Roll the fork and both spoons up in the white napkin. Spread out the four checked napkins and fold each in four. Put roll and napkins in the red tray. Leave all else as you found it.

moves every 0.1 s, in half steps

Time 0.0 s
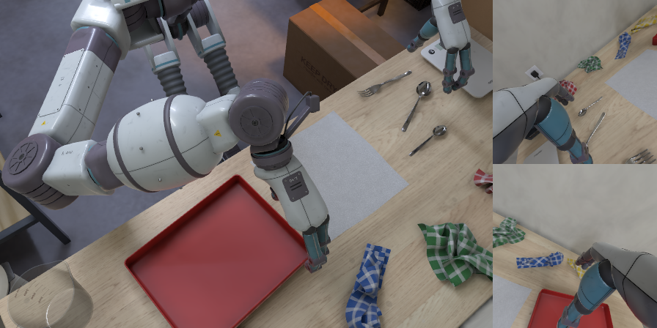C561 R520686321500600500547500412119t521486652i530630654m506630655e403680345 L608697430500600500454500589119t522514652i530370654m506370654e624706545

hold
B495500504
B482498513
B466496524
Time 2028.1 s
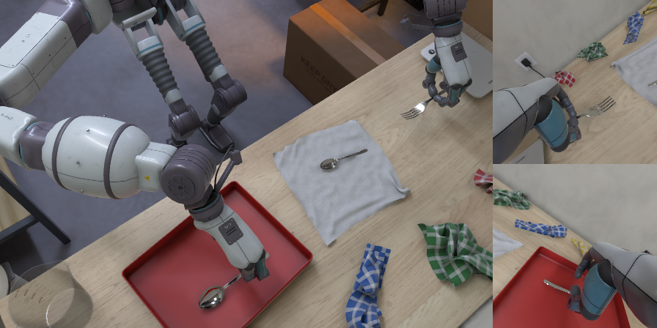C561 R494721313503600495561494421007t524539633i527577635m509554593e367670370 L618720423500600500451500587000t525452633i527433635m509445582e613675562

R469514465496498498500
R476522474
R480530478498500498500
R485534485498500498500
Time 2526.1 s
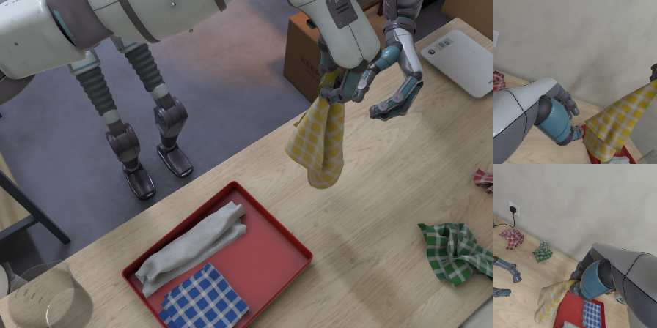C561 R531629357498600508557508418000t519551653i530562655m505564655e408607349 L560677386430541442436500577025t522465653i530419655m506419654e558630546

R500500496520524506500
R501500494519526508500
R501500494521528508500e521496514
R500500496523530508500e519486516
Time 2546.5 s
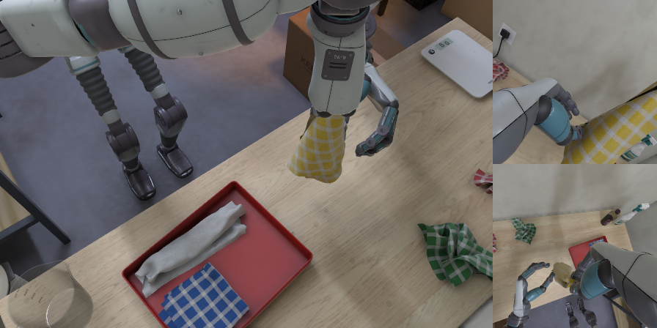C561 R531629356509579561488562422000t520551653i530563655m505564655e419601358 L548678362450531419415500553025t522465653i530419655m506419654e561645533

L484500504e499514508
L480502504e499514506
L482498504e499510508
L485502505e498512502
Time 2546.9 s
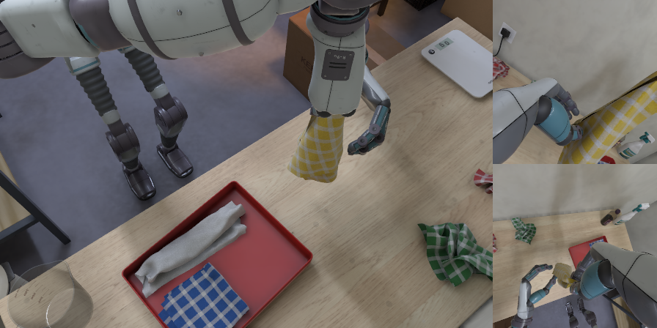C561 R531629356509579561488562422000t520551653i530563655m505564655e419601358 L545678363450531419415500553025t522465653i530419655m506419654e561647534

L488498503e498512502
hold
hold
hold
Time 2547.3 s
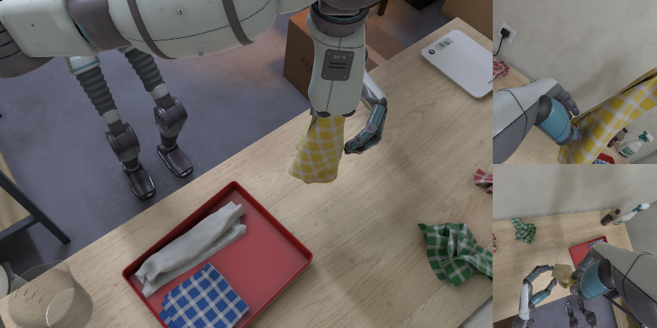C561 R531630356509579561488562422000t520551653i530563655m505564655e419601358 L543678364450531419415500553025t522465653i530419655m506419654e561649534

hold
hold
hold
hold
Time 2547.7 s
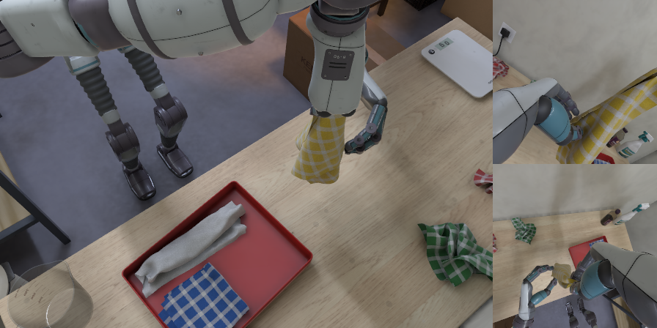C561 R530629356509579561488562422000t520551653i530563655m505564655e419601358 L543678364450531419415500553025t522465653i530419655m506419654e561649534

hold
hold
hold
hold
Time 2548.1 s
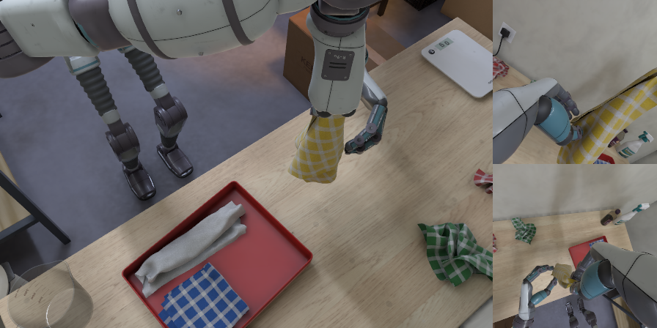C561 R531629356509579561488562422000t520551653i530563655m505564655e419601358 L543678364450531419415500553025t522465653i530419655m506419654e561649534

hold
hold
hold
hold
hold
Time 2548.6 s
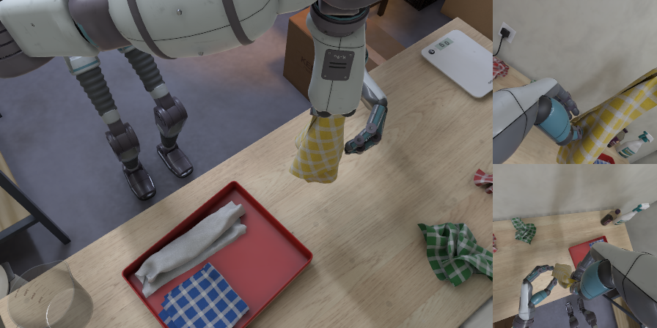C561 R531629356509579561488562422000t520551653i530563655m505564655e419601358 L543678364450531419415500553025t522465653i530419655m506419654e561649534

hold
hold
hold
hold
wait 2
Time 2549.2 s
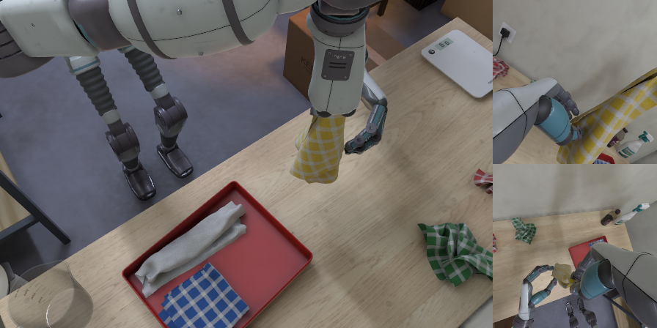C561 R531629356509579561488562422000t520551653i530563655m505564655e419601358 L543678364450531419415500553025t522465653i530419655m506419654e561649534

hold
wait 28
Lt500498500i500502500m500502500
Lt500495500i500505500m500504500
Li500505500m500504500e500508502
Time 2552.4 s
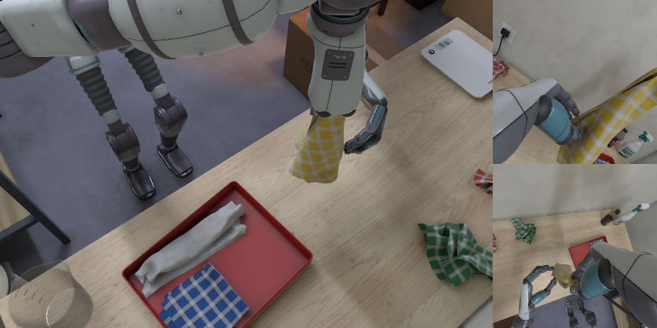C561 R531629356509579561488562422000t520551653i530563655m505564655e419601358 L543678364450531419415500553021t522463653i529421655m506421654e561649534

Lt500495500i500506500m500505500
Lt500496500i500506500m500505500
Lt500496500i500506500m500505500
Lt500496500i500506500m500505500
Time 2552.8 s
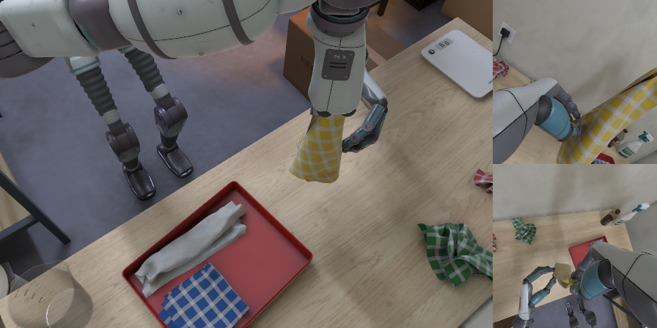C561 R531629356509579561488562422000t520551653i530563655m505564655e419601358 L543678364450531419415500553008t522457653i529429655m506427654e561650534

Lt499496500i500506500m500505500
Lt499495500i500506500m500505500
Lt500495500i500507499m500505500
Lt500495500m500505500
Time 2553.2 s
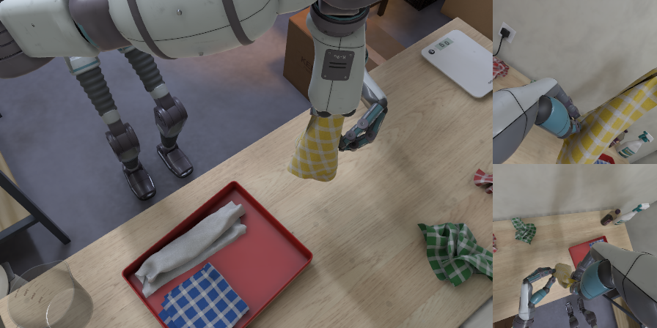C561 R531629356509579561488562422000t520551653i530563655m505564655e419601358 L543678364450531419415500553000t521453654i530435656m506434655e561650534

Lt500494500m500505500
Lt500496499m499500500
Lt502482494i499514495m500504498
Lt504470488i499522491m501508496
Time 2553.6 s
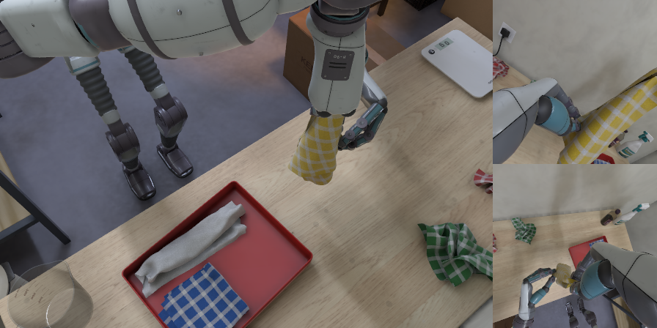C561 R531629356509579561488562422000t520551653i530563655m505564655e419601358 L543678364450531419415500553000t520452654i530435655m506437654e561650534

Lt505462483i499527488m501511494
hold
L500502500
hold
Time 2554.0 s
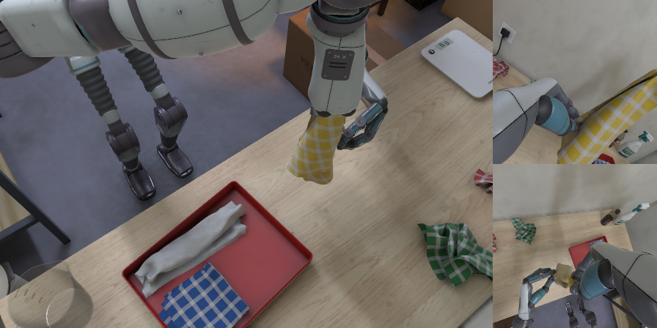C561 R531630356509579561488562422000t520551653i530563655m505564655e419601358 L544678364450531419415500553000t518451654i529438655m505438654e561650534

Le500506504
L500500502
hold
L502500500
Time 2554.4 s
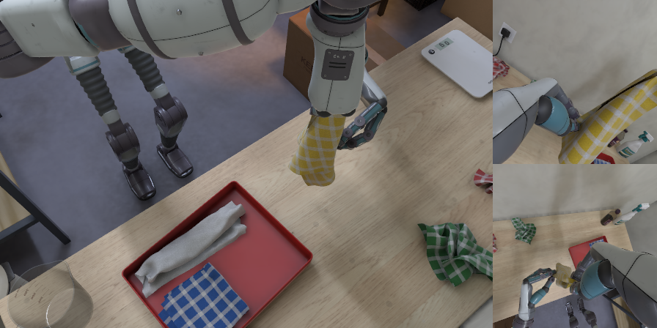C561 R530629356509579561488562422000t520551653i530563655m505564655e419601358 L543678364450531419415500553000t517451654i529439654m505437654e561650535

L502502500
hold
Li499523489
hold
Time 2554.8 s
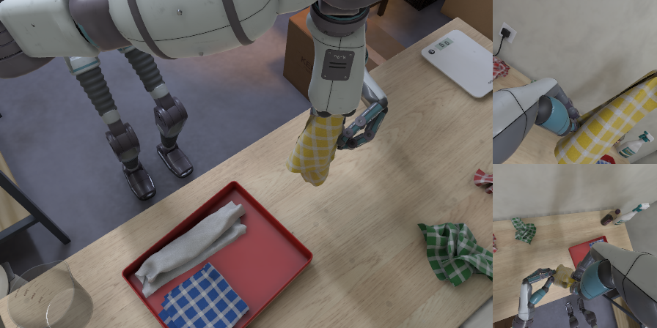C561 R531630356509579561488562422000t520551653i530563655m505564655e419601358 L544678364450531419415500553000t517451654i529439654m505437654e561651535

hold
hold
hold
hold
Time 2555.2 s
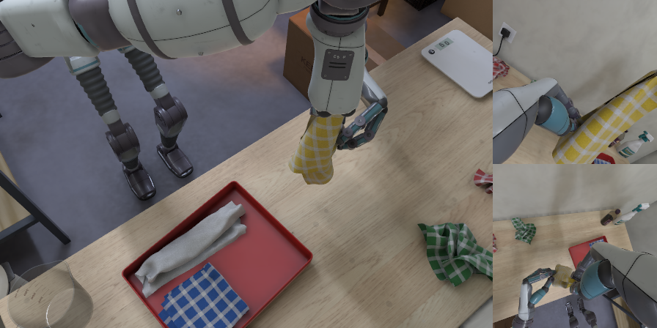C561 R530629356509579561488562422000t520551653i530563655m505564655e419601358 L544679364450531419415500553000t517451654i530440654m505437654e561651535

hold
R500504502496494500500 L507498507504504498500
R498508502490490499500 L515494515509506495500
R498510504488486499500 L522488522511508491500
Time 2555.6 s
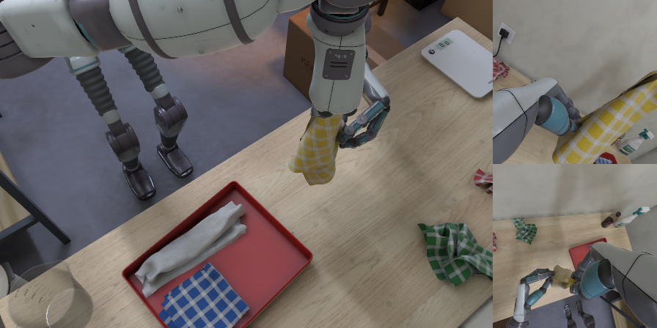C561 R530630356508580560490560421000t520551653i530563655m505564655e418601358 L544678365449533421416500554000t516451654i530440654m505436654e561647536

R495512506486482501500 L522486524513510489500e497444514
R497512506484480500500 L522486524513510491500
R497512506486482499500 L522488524513508491500
R498514504488484499500e490502495 L522490522513508491500e493432507
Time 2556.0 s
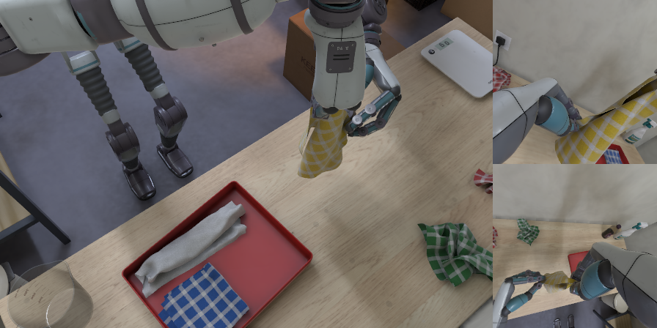C561 R529633357500586550502550414000t519551653i530563655m505564655e417600357 L550676371446544428420500560000t516451653i530441654m505436654e560634539

R496510502486484499500e492500495 L518490520513508491500
R498510504486484501500e492492499 L518490520513508491500e488430499
R497508506488484499500e492492497 L520484518511508491500e488432499
R497510506488486499500 L520492518511508491500e492458501
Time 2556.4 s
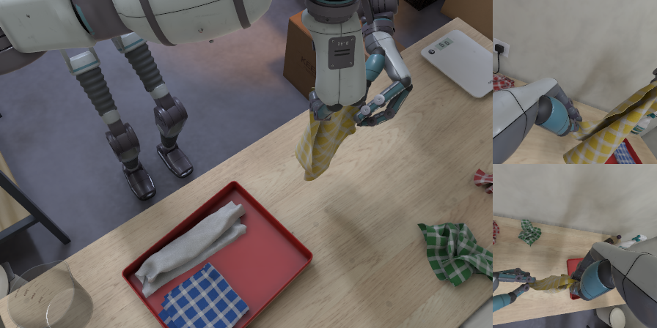C561 R529635357495591542513542410000t519551653i530562655m505564655e415599356 L554674376445553435424500565000t516450653i530441654m505436654e558621539

R498510502490488499500 L515494515509506493500e495486508
R500506502 L507496511506504497500
R500502502498498500500 L504498504
hold
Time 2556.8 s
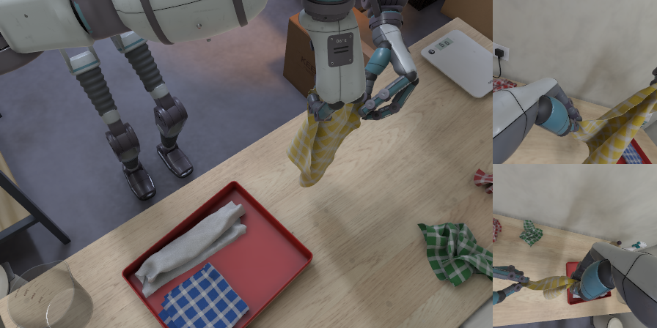C561 R528637358493593537518538409000t519551653i530562655m505564655e414599356 L556673378445557439426500567000t516450653i530441654m505436654e557619541

hold
hold
hold
hold
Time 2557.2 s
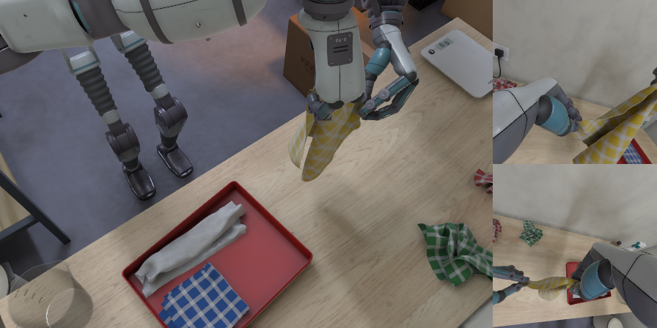C561 R528637358493593537518538409000t519551653i530562655m505564655e414599356 L556673378445557439426500567000t516450653i530441654m505436654e557619541

hold
hold
hold
hold
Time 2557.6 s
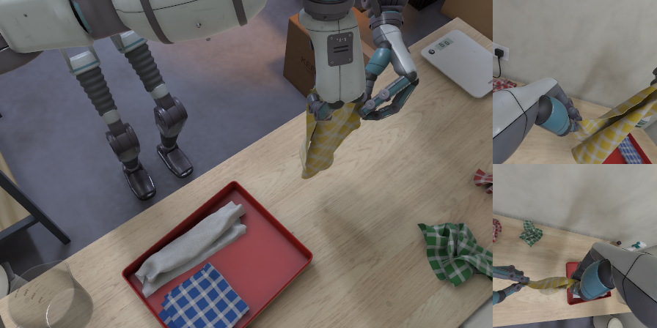C561 R528637358493593537518538409000t519551653i530562655m505564655e414599356 L556673378445557439426500567000t516450653i530441654m505436654e557620541

hold
hold
hold
hold
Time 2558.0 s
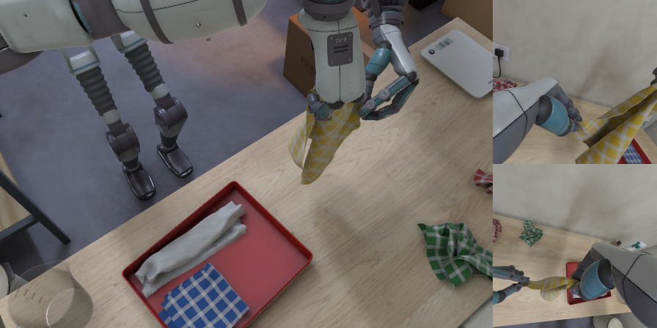C561 R528637358493593537518538409000t519551653i530562655m505564655e414599356 L556673378445557439426500567000t516450653i530441654m505436654e557620541

hold
hold
hold
hold
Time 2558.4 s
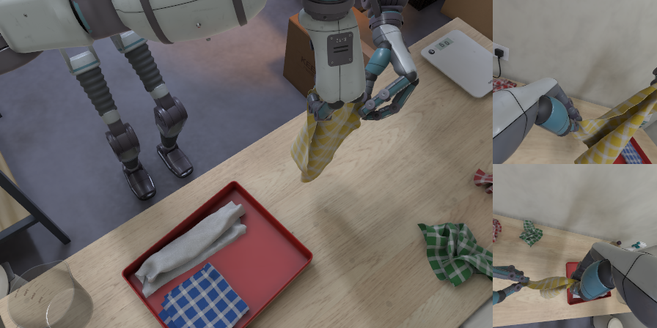C561 R528637358493593537518538409000t519551653i530562655m505564655e414599356 L556673378445557439426500567000t516450653i530441654m505436654e557620541

hold
hold
hold
hold
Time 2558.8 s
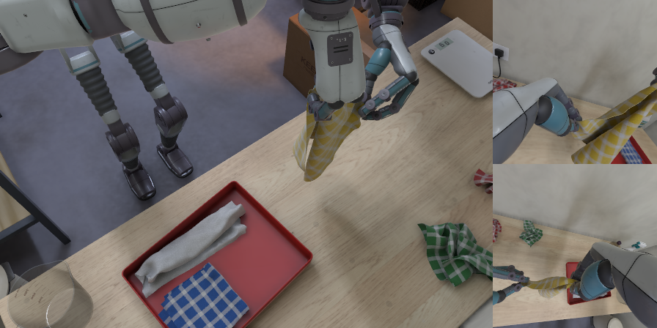C561 R528637358493593537518538409000t519551653i530562655m505564655e414599356 L556673378445557439426500567000t516450653i530441654m505436654e557620541

hold
hold
hold
hold
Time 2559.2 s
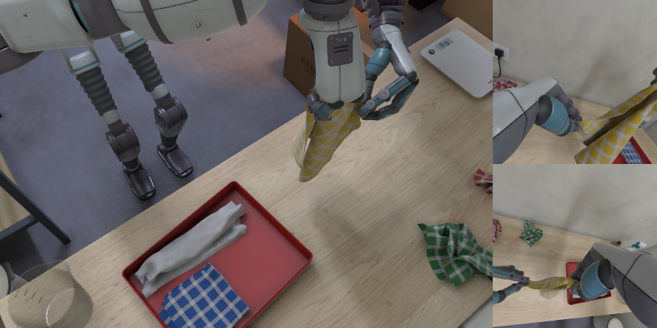C561 R528637358493593537518538409000t519551653i530562655m505564655e414599356 L556673378445557439426500567000t516450653i530441654m505436654e557620541

hold
hold
hold
hold
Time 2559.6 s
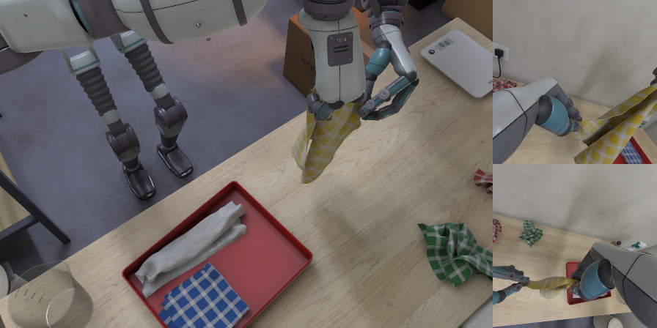C561 R528637358493593537518538409000t519551653i530562655m505564655e414599356 L556673378445557439426500567000t516450653i530441654m505436654e557620541

hold
hold
hold
hold
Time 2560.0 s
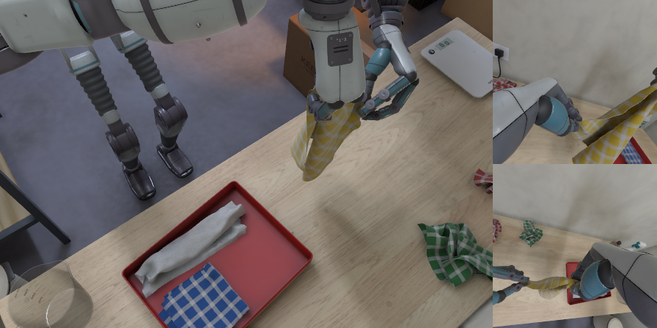C561 R528637358493593537518538409000t519551653i530562655m505564655e414599356 L556673378445557439426500567000t516450653i530441654m505436654e557620541

hold
hold
hold
hold
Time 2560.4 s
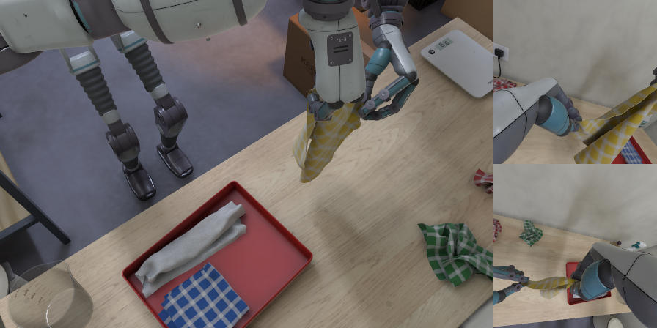C561 R528637358493593537518538409000t519551653i530562655m505564655e414599356 L556673378445557439426500567000t516450653i530441654m505436654e557620541

hold
hold
hold
hold
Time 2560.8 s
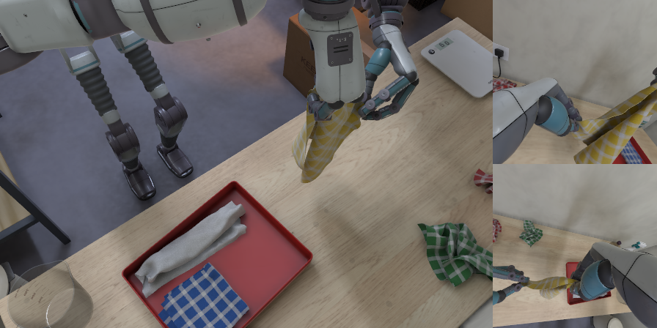C561 R528637358493593537518538409000t519551653i530562655m505564655e414599356 L556673378445557439426500567000t516450653i530441654m505436654e557620541

hold
hold
hold
hold
hold
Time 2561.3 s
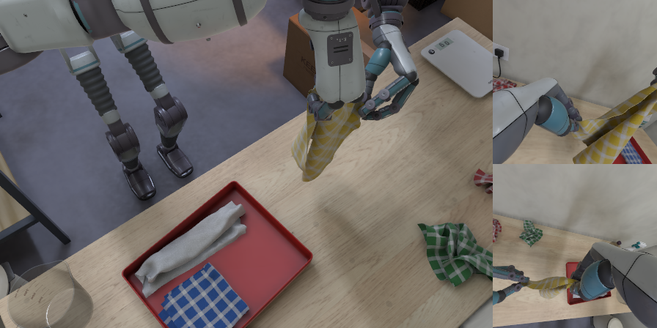C561 R528637358493593537518538409000t519551653i530562655m505564655e414599356 L556673378445557439426500567000t516450653i530441654m505436654e557620541

hold
hold
R495506506496496500500 L503494508505504494500
R493514513492490499500 L504488518511508489500e500524518
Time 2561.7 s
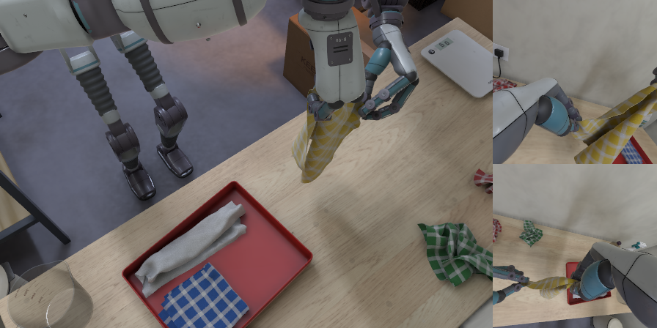C561 R528637358493593536519537409000t519551653i530562655m505564655e414599356 L556673379445559440426500568000t516450653i530441654m505436654e557620541

R488520521490486497500 L507482531516510483500e498524524
R485522527488484497500 L506480539520512482500e498522522
R481526530488482495500 L504476543522514478500e496512522
R479526532486478495500 L504474545522516476500e496508518
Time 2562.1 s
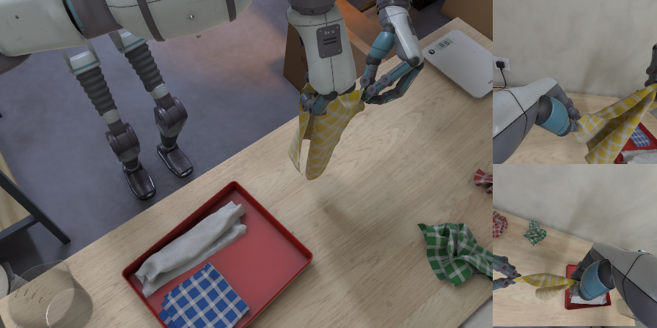C561 R525642363491596527530528409000t519551653i530562655m505564654e409599353 L558669387449572453432500573000t516450653i530441654m505436654e557624546

R475536532486478495500 L502480546523516474500e497510516
R479528536486480495500 L500478544523516474500e497504512
R479530536488480495500 L496482544523514474500e497502512
R476528538491480493500 L492482543521512474500e495492512
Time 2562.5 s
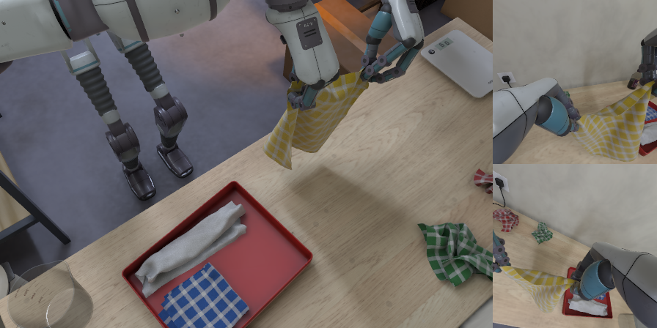C561 R521648369491598517543519412000t519551653i530562655m505564654e403600350 L558666396459585468440500580000t515450653i530441654m505435654e556626550

R472530540491478493500 L486486547521512472500e495494514
R468530545491478493500 L481486550521514470500e494502518
R465530549491478493500 L479488552521514470500e496508518
R467530549493478493500 L479488554519514470500e494506518
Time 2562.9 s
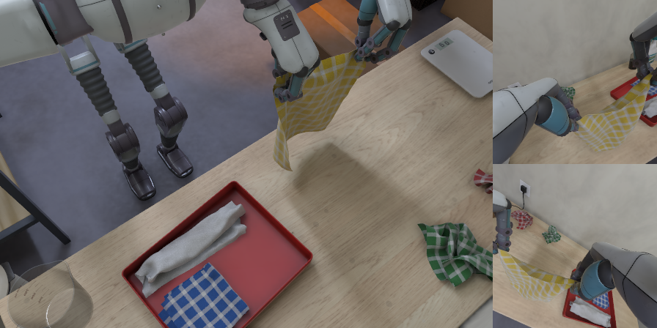C561 R514655379495600507559509420000t519551653i530562655m505564654e397602346 L556664408478597486448501585000t515450653i530441654m505435654e555626554

R469526547493478493500 L477488550519512472500e495500516
R468534543494480495500 L477496548516510475500e495506514
R475520534495484493500 L481492536514508479500e497504510
R482516524496488496500 L485496527511508485500
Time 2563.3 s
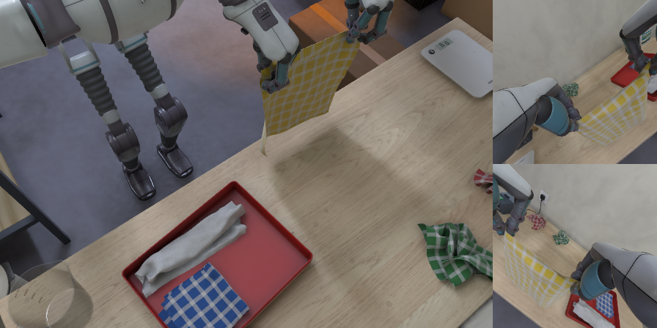C561 R508660387499600501570501429000t518551653i530561654m505564655e392603344 L552662419496600497454501589000t515450653i530441654m505435654e553627558

R491510513 L491500515507504491500
hold
hold
L502500498
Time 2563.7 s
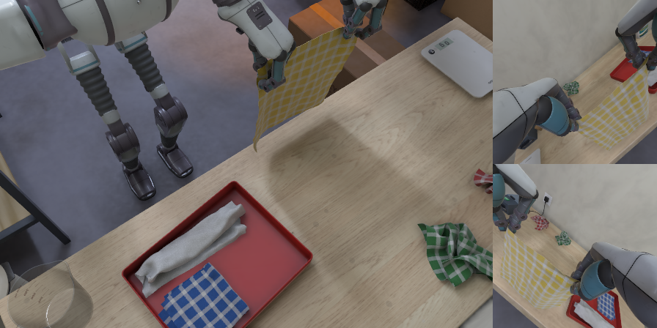C561 R507662389500600500572500430000t518551653i530561654m505564655e391604344 L551662421500600500456500590000t516450653i530441654m505435654e553628558

hold
hold
hold
hold
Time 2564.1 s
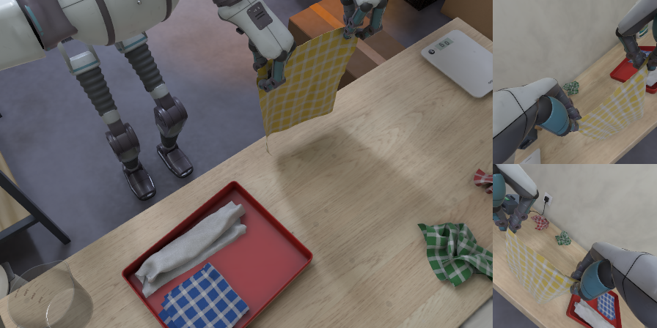C561 R507662389500600500572500430000t518551653i530561654m505564655e391604344 L551661421500600500456500590000t516450653i530441654m505435654e553627558

hold
hold
hold
hold
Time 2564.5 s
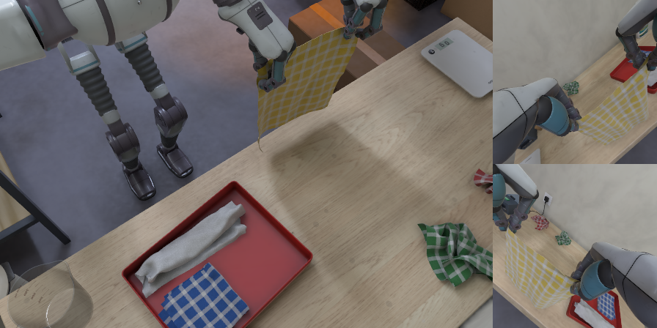C561 R507662389500600500572500430000t518551653i530561654m505564655e391604344 L552662421500600500456500590000t516450653i530441654m505435654e553627558

hold
hold
hold
hold
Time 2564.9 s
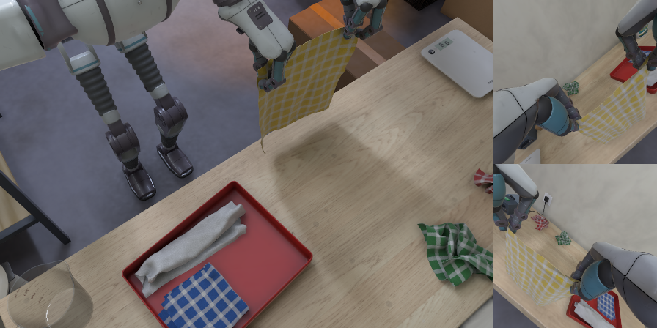C561 R507662389500600500572500430000t518551653i530561654m505564655e391604344 L552662421500600500456500590000t516450653i530441654m505435654e553627558

hold
hold
hold
R484502523 L484502523
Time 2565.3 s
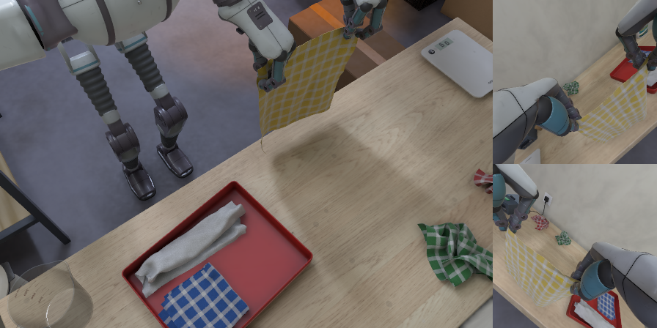C561 R507662389500600500572500430000t518551653i530561654m505564655e391604344 L552662421500600500456500590000t516450653i530441654m505435654e553627558

R466506545 L468506545
R452510562e500490504 L456510564
R450514566e500486504 L453514568
R459520556 L461520557
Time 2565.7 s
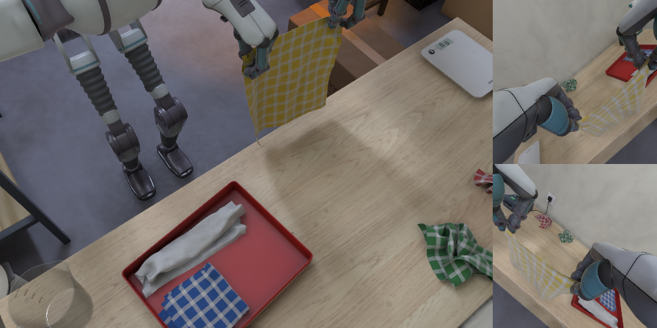C561 R499664400501600500572500430000t518551653i530561654m505564655e391602344 L544664432501600500456501590000t515450653i530441654m505435654e549633568

R470528539 L470528539
R482540524 L482540524
R489554515 L488552517
R491566511e516526498 L491566513
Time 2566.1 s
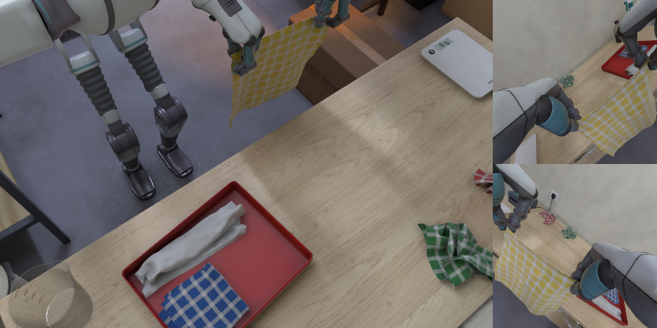C561 R494672407500600500572500430000t518551653i530561654m505564655e393605344 L539672439500600500456500590000t515450653i530441654m505435654e546639575

R493574511e518534496 L491576511
R493580509e519542494 L493580509
R495582506e520544496 L495580506
R498578502e517546494 L498578502
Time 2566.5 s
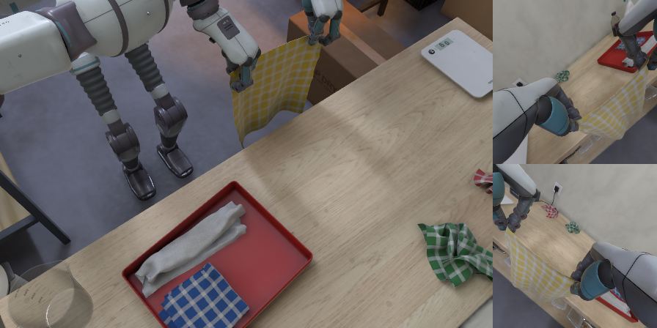C561 R493688409500600500572500430000t518551653i530561654m505564655e397613343 L537688441500600500456500590000t515450653i530441654m505435654e544643579

R500576500e515544493 L500576500
R500574498502500500500e513544493 L500574498502502502500
R502576496504500502500e511548495 L502576498504502502500e502506496
R503574494504500502500e509550495 L504576496504500502500e509498487
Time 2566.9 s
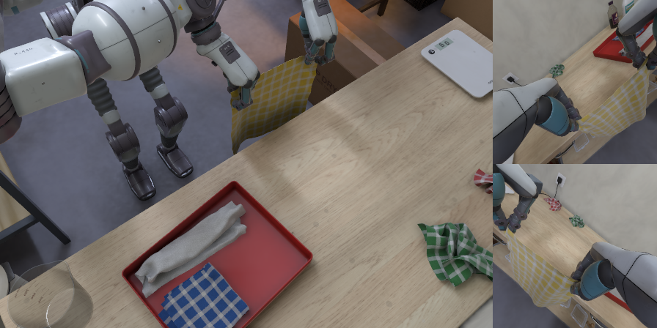C561 R493705409499600502572502430000t518551653i530561654m505564655e400623342 L537704441499600502457498590000t515450653i530441654m505435654e544645578

R505570494504500502500e508548497 L505572494504500502500
R505570494506500505500e506544497 L505570494506500505500
R507564491506500505500 L507562491506500505500
R514554481506500505500 L514554481506500505500
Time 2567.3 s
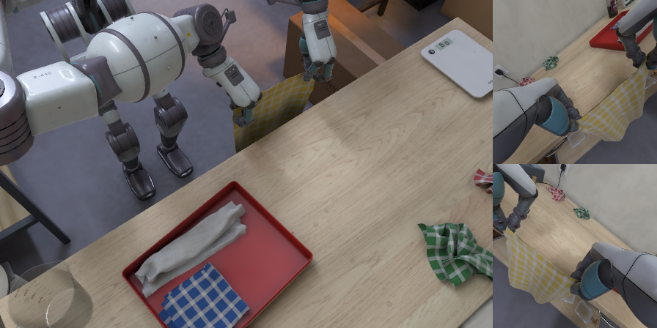C561 R494719407496600505572506431000t518551653i530561654m505564655e401632341 L539718439496600506457493590000t515450653i530441654m505435654e547644573

R521550470508500505500 L521552470508500505500
R532544455508500505500e489526493 L532544457508500505500
R539536445508500505500e490518495 L539536445506500505500
R542522442e494510497 L541522444504500502500
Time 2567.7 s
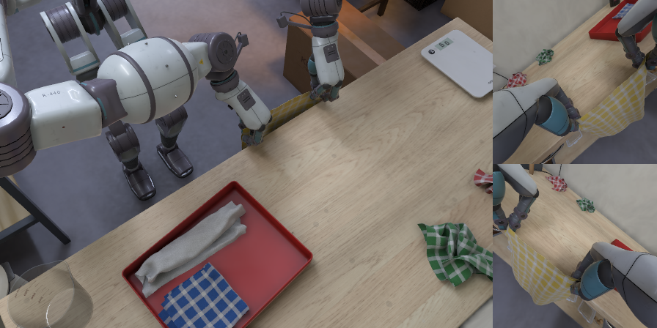C561 R499728401492599509571512431000t518551653i530561654m505564655e400638340 L543727433492599510457487589000t515450653i530441654m505435654e553641560

R542510442e494506497 L541512444
R542504442e496504498 L542504442
R544502440500500498500e500502500 L544502440
R548504436e502504500 L548504436
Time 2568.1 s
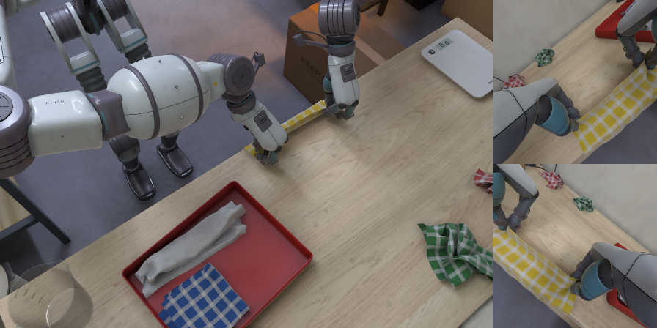C561 R508730387491599511571514431000t517551653i530561654m505565655e400639340 L553730419491599512457486589000t515450653i530441654m505435654e558639546

R551502432e506504503 L551502432
R551506430e508506503 L551504432
R553502429e512506505 L551502430
R553502431e514508505 L551504430
